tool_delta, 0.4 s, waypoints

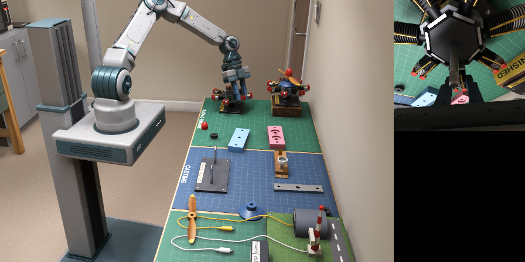R 180 646 1530, 23 89 -39, 86 0 50, 25. Base. Camera 1530, -1 47 89, 100 1 0

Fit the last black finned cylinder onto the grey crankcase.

R504500509500500500475 B500500500
